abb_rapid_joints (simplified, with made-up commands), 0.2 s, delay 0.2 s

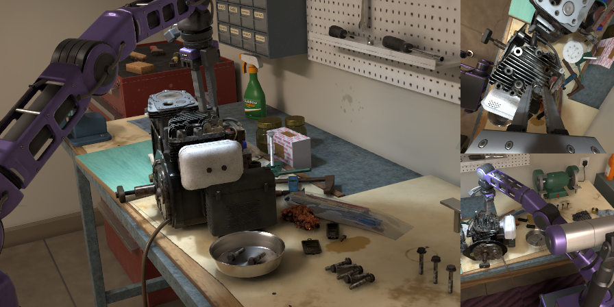R joints -34 54 3 30 -3 89 107, 585 393 267, 11 8 -99, 94 31 13, 21. Torso joints 118. Camera 34 -1009 663, 37 87 -32, 91 -41 -7
MoveAbsJ [-33.8,53.7,3.4,29.7,-2.6,88.9,107.2], v10, fine, tool0;
g_MoveTo 21.0;
Set_torso [118.1];

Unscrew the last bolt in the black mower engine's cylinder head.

MoveAbsJ [-35.2,53.5,-2.0,30.1,2.1,88.7,146.9], v150, fine, tool0;
